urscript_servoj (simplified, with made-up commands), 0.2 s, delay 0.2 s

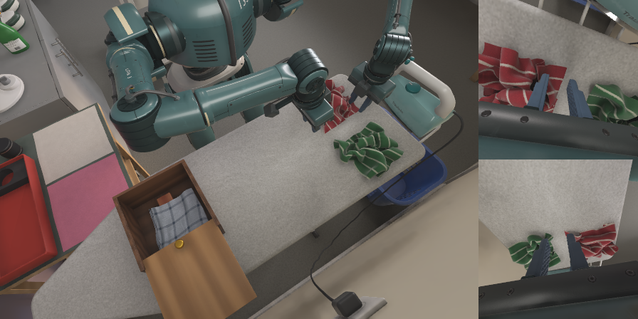R joints 106 13 -93 94 -73 74 -7, 419 70 255, 2 27 -96, -100 5 -1, 28. L joints 109 63 -114 114 97 -81 -36, 401 286 155, -4 0 -100, 100 8 -4, 30. Torso joints 356. Base. Camera 660 -255 813, -40 19 -90, 52 85 -6
right: servoj([1.8447, 0.2258, -1.6245, 1.6369, -1.2794, 1.2873, -0.1180])
right: rq_move(191)
left: servoj([1.9032, 1.0967, -1.9976, 1.9971, 1.6863, -1.4216, -0.6317])
left: rq_move(185)
set_torso([0.356])
set_base([0.000, 0.000, 0.0000])

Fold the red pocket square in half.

right: servoj([1.7047, 0.0294, -1.6836, 1.4815, -1.3693, 1.1497, -0.0900])
set_base([0.000, 0.000, -0.0001])
